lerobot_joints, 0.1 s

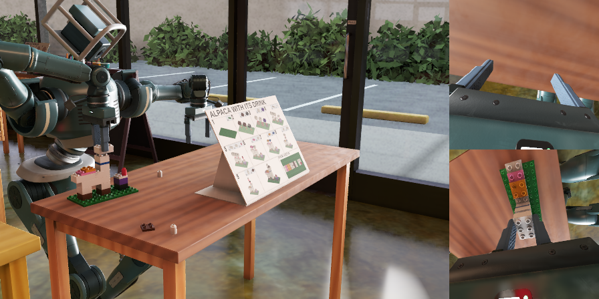R joints 142 43 -120 134 -56 73 -5, 291 -150 155, 0 1 -100, -99 16 0, 30. L joints 147 97 -133 138 96 -104 44, 269 351 91, -1 0 -100, 0 -100 0, 110. Torso joints 220. Base. Camera 1400 -1108 503, -55 80 -24, 82 57 1
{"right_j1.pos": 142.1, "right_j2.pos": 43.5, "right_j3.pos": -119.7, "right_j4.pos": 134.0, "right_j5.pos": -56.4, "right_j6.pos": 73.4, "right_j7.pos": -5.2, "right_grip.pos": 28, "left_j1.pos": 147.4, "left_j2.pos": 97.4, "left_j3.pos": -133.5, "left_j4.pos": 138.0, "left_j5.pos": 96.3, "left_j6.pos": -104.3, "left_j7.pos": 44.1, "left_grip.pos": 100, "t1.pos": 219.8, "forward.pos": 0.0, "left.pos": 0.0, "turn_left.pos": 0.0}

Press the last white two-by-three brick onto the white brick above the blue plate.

{"right_j1.pos": 141.7, "right_j2.pos": 43.4, "right_j3.pos": -120.0, "right_j4.pos": 134.3, "right_j5.pos": -57.2, "right_j6.pos": 72.9, "right_j7.pos": -4.8, "right_grip.pos": 0, "left_j1.pos": 147.4, "left_j2.pos": 97.4, "left_j3.pos": -133.5, "left_j4.pos": 138.0, "left_j5.pos": 96.2, "left_j6.pos": -104.3, "left_j7.pos": 44.1, "left_grip.pos": 100, "t1.pos": 219.8, "forward.pos": 0.0, "left.pos": 0.3, "turn_left.pos": 0.0}
